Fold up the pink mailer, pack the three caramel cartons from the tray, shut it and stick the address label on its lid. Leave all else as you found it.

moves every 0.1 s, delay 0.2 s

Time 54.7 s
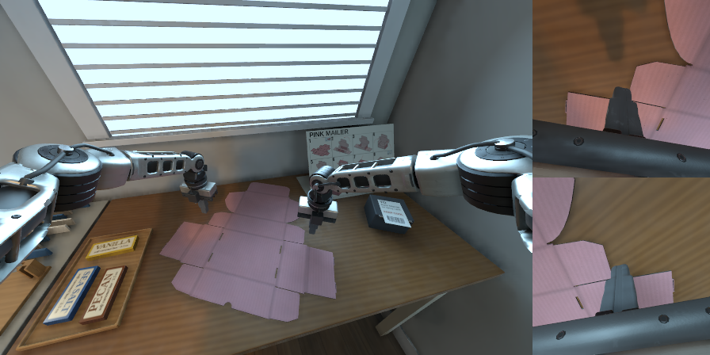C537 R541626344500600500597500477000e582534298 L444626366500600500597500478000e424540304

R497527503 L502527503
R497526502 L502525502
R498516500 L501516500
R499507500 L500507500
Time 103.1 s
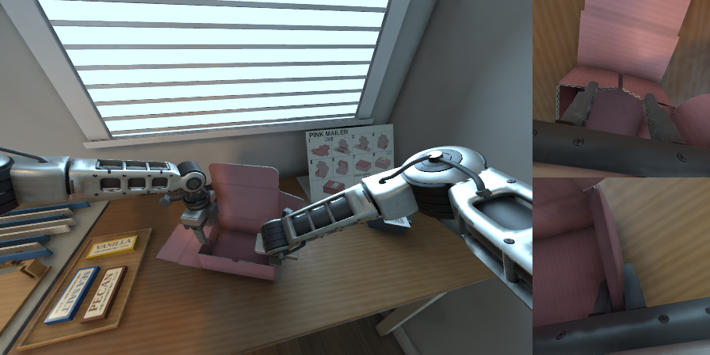C536 R511632328506592538599500484009e566540302 L457618336500600501515499599059e404537295

R501516501
R501519501
R501520500
R501521501500500499500
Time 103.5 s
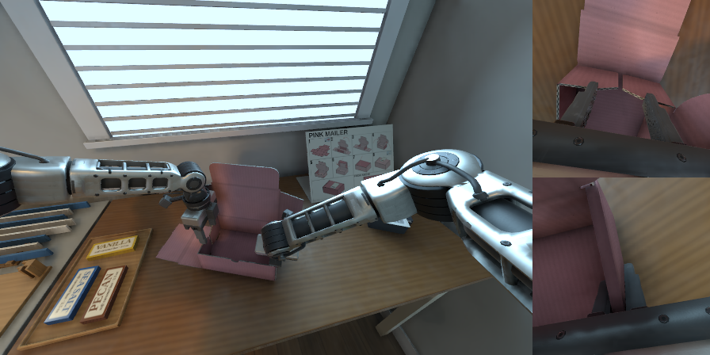C536 R511634329506592538599501484010e566541302 L457618337501600501515499599059e404537295

R501522501
hold
R499502503500500500500 L499503503499500500500
R499502503500500500500
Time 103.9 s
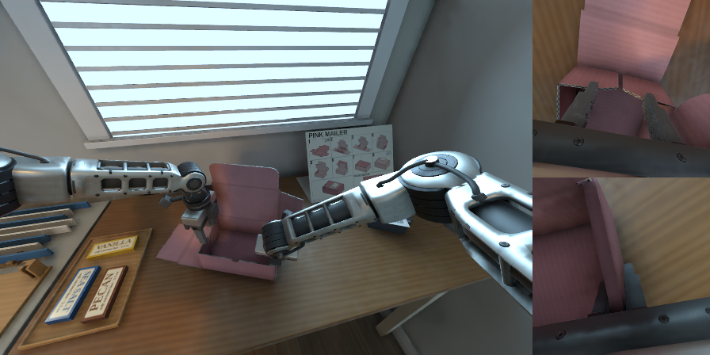C536 R511635329505593537599500484009e566542302 L456618337500600501515499599058e404537296

L499503502
hold
hold
R500506500502500499500 L496496499500507500500
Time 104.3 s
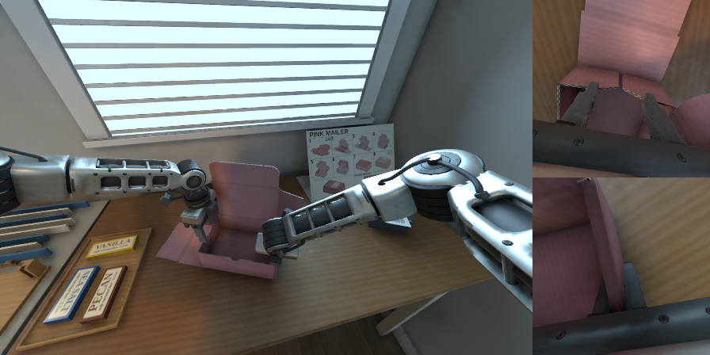C537 R511634328505593535599500484009e567541301 L457618337500600500516499599058e404536295

R501508500503500499500 L492490498500516500488
R501509500 L483491501500524500500
L474497504500529500487
L469501506500531500500e486496489
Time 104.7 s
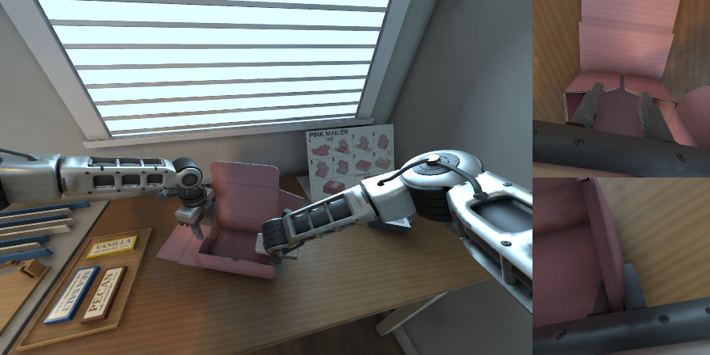C536 R511634328505593535599500484009e567542301 L454615336501600501532499595046e402536294

L468502506500531500487
L468502506500531500500
L468503506500532500490
L468504506500532501500
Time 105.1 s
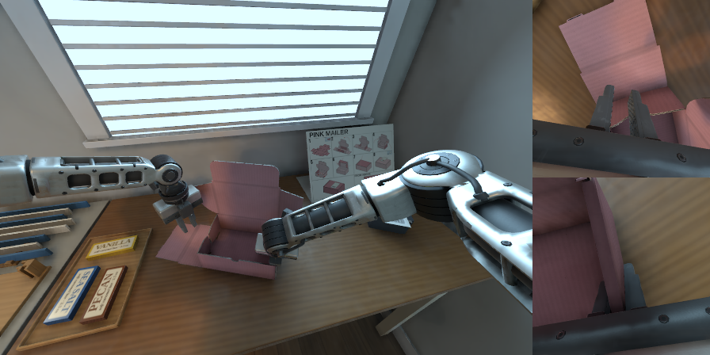C536 R511634328505593536599500484009e566541301 L440615339501600501571499570020e396534288

L468506506500532501490
L468511506500532500500
L467517507500532500500e496505495
L467526507500531501500e500507499
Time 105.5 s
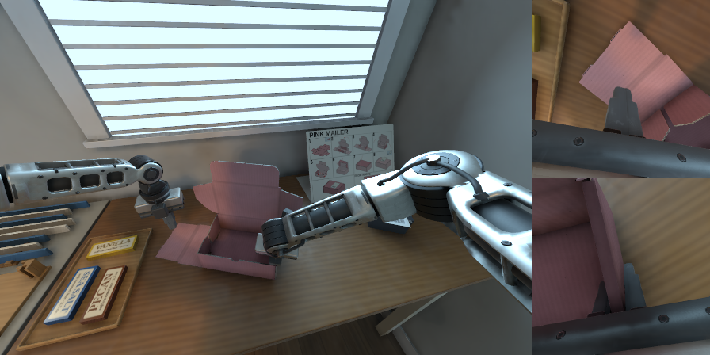C536 R511634328505593536599500484009e567541301 L426617341501600500596499529000e392536284

L469532506500528501500
L481522503500517500500
L494507501
hold
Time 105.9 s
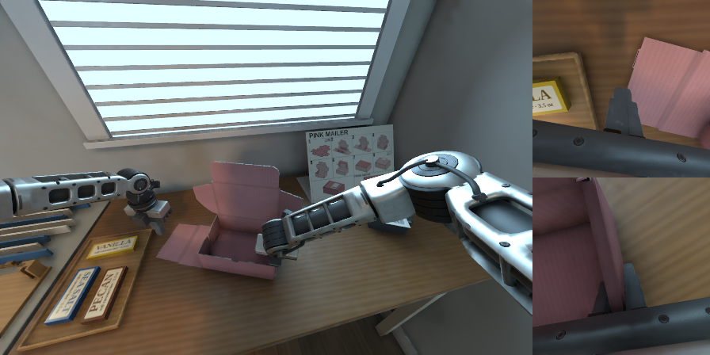C536 R511635328505593536599500484009e566542301 L412629343500600500599500486000e391540283

L500501501
R501509499503500499500
hold
hold
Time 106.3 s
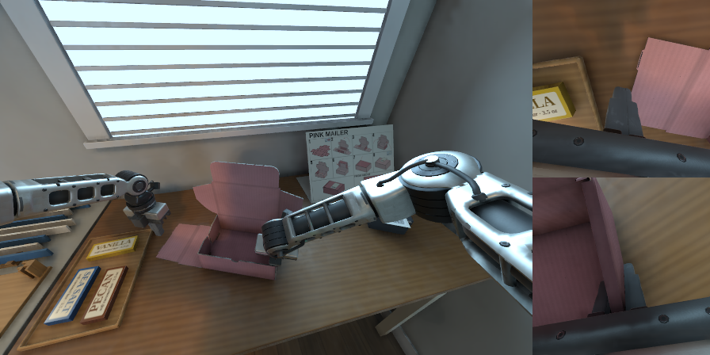C536 R511635328505593536599500484009e566542301 L412629343500600500599500484000e391541282

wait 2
L501500500
hold
L500501500
L500501500
hold
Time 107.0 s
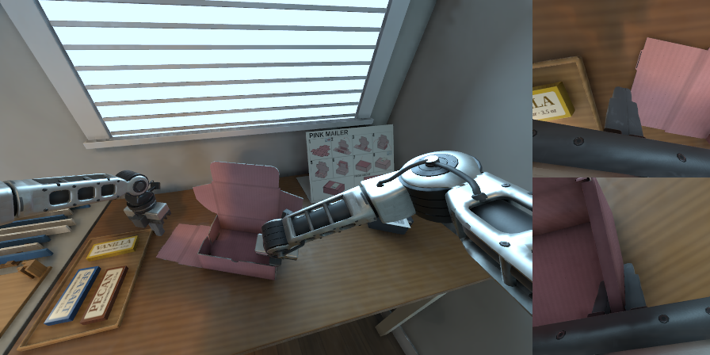C536 R511635328505593536599500484009e566542301 L412629343500600500599500485000e391541282

hold
L500512501
L500522501
L501520500
L502513500500501501500
L505507500
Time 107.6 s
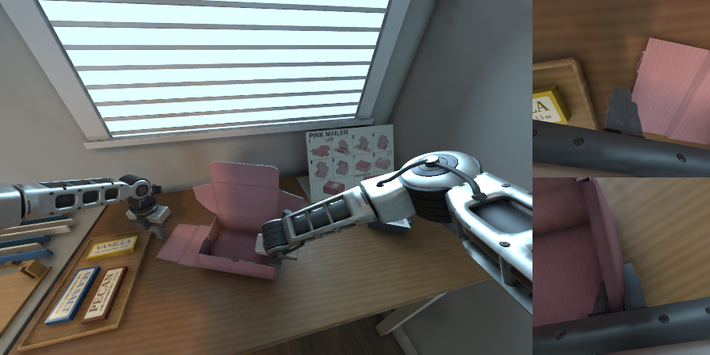C537 R511635328505593536599500484009e566542301 L412634343500600500599500485000e392544283

L507502499500500500500
hold
L502500500
L503494500
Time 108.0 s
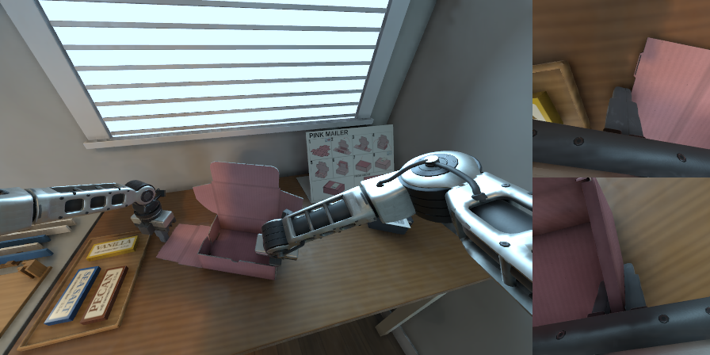C536 R511635328505593536599500484009e566542301 L414637343500600500599500484000e393545284

L504487500
L507481500
L511477499
L516476498
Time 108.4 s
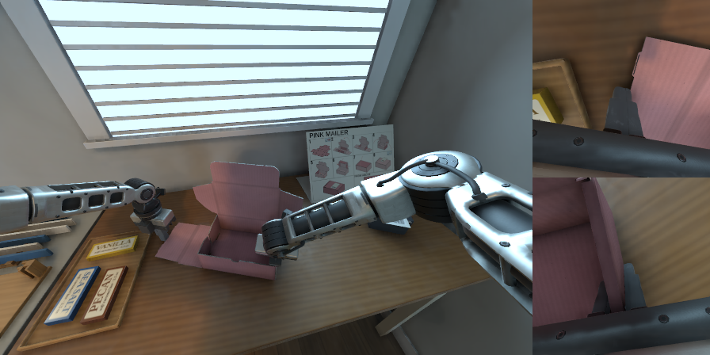C537 R511635328506593536599500484009e566542301 L414634343499600500599501484000e393544284

L518479498e498488499
L505490500e499493500
L490504502e499501499
L483521503e502510502
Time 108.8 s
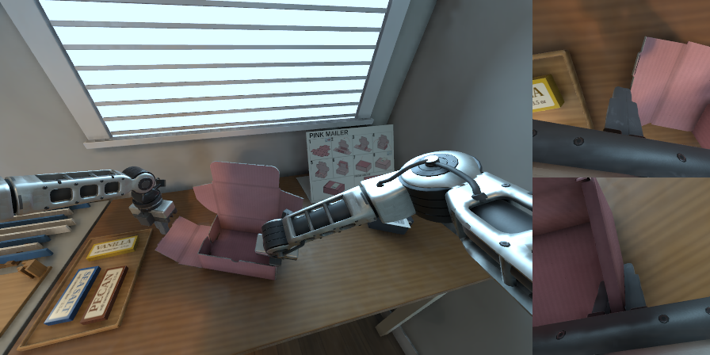C536 R511634329506593536599500484009e566542301 L419624342499600501599501484000e391539283

L485533503e506514505
L493530501
L501519500
L503509500
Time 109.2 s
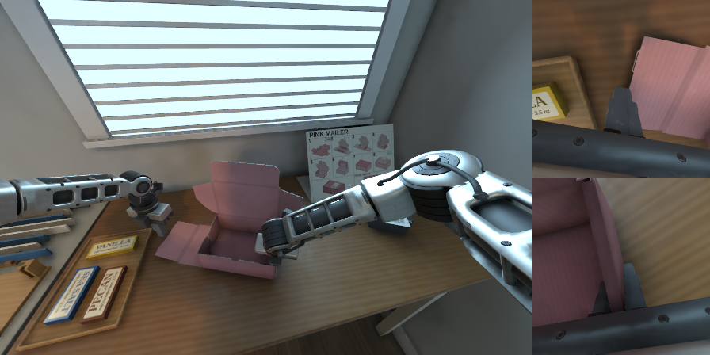C537 R511634328505593536599500484009e566542301 L413632343500600500599500484000e392542284

hold
hold
hold
hold
L506487502499500498500
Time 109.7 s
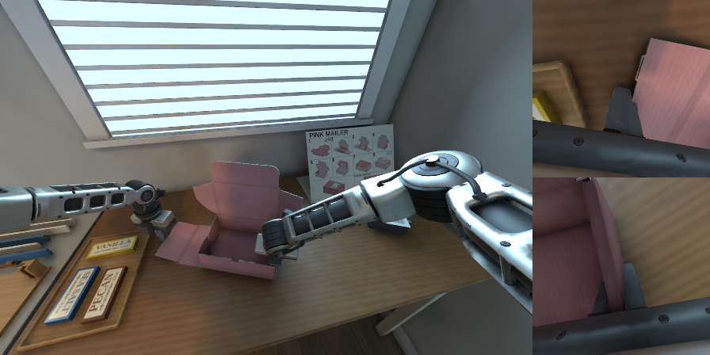C536 R511635328505593536599500484009e566542301 L414637343500600500599500484000e393544285

L512474502499500496500
L518471501499500493500
L524474498498500489500
L529480497498500486500
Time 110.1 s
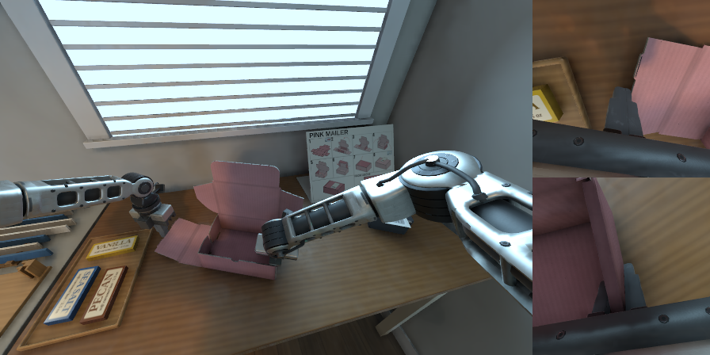C536 R511635328506593536599500483009e566542301 L416629343504600499599496484000e392542284

L531489496497500484500
L528502496497500483500
L520514497497500484500
L511524498499500495500
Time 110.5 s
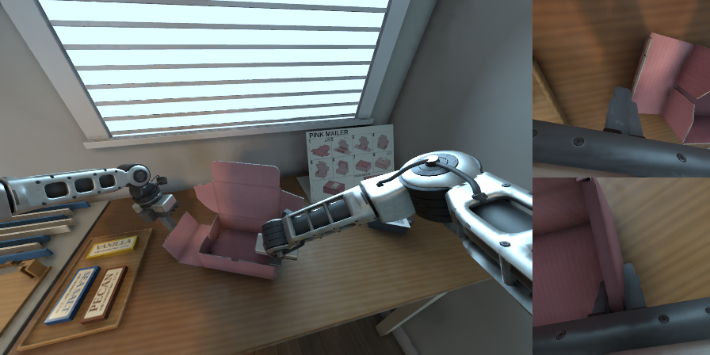C536 R511635328506593536599500483009e566542301 L428622342524597496596475485000e390541282

L505530500501500508500e510505510
L502528500503500519500e514498516
L501521500504500525500e517494518
L504513500504500519500
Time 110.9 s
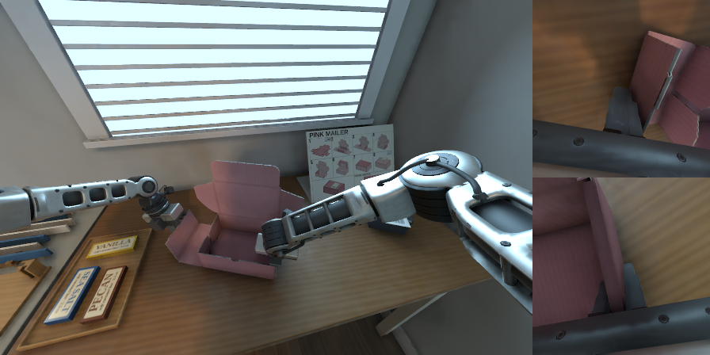C536 R511634328506593536599500483009e566542301 L432632341524597496596475485000e393545284

L505506501503500511500
L504503501
hold
hold
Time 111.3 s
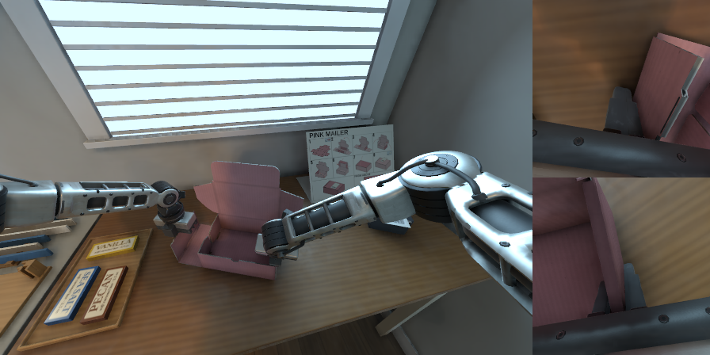C536 R511635328506593536599500483009e566542301 L432637341500600500599500484000e399544290

L504493500499500496500
L506484500499500492500
L508479499498500487500
L511477499497501484500
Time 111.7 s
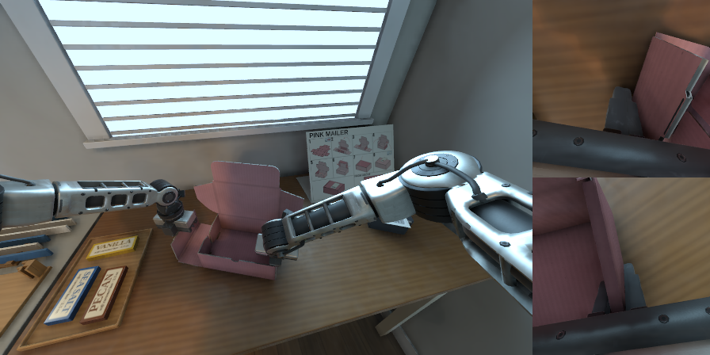C537 R511635328506593536599500483009e566542301 L433635341504600499599496485000e398543289

L514477499497501482500
L518478498497500482500
L519482497497499483500
L518487498498500485515
